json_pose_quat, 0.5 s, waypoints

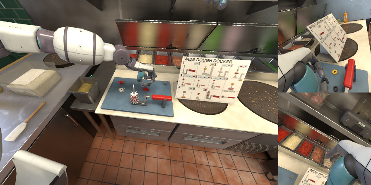R 683 -125 1460, -1 0 -100, 100 0 -1, 119, tips 21 -14 152, 30 130 154, 6 130 155. L 628 78 1059, -17 -26 -95, -73 68 -6, 5, tips 24 -39 133, 27 -74 135, 9 -55 80. Base. Head 14 48. Camera 156 20 1501, 65 17 -74, 25 -97 0
{"right": {"position": [0.683, -0.125, 1.460], "rotation": [0.003, -0.707, -0.707, 0.001], "gripper": 0.119, "thumb": [0.021, -0.014, 0.152], "index": [0.030, 0.130, 0.154], "middle": [0.006, 0.130, 0.155]}, "left": {"position": [0.628, 0.078, 1.059], "rotation": [0.131, 0.391, -0.907, 0.087], "gripper": 0.005, "thumb": [0.024, -0.039, 0.133], "index": [0.027, -0.074, 0.135], "middle": [0.009, -0.055, 0.080]}, "base": [0.000, 0.000, 0.000], "head": [0.253, 0.833]}

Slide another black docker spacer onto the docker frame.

{"right": {"position": [0.682, -0.125, 1.462], "rotation": [0.000, -0.707, -0.707, 0.000]}, "left": {"position": [0.586, 0.123, 1.121], "rotation": [0.120, 0.555, -0.816, 0.107], "gripper": 0.000, "thumb": [0.025, -0.046, 0.130], "index": [0.028, -0.067, 0.132], "middle": [0.009, -0.055, 0.079]}, "head": [0.252, 0.830]}
